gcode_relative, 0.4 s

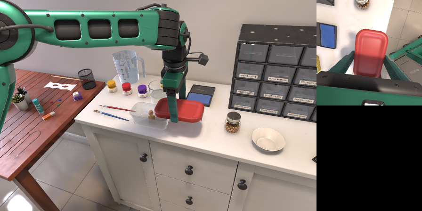R 464 -695 112, 0 -3 -100, -73 68 -2, 97. Camera -72 -437 613, 74 -25 -63, -39 -91 -9

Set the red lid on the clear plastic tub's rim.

G91 G1 X59.7 Y66.2 Z-4.9 A-2.3 B0.1 C-1.1 S94.6
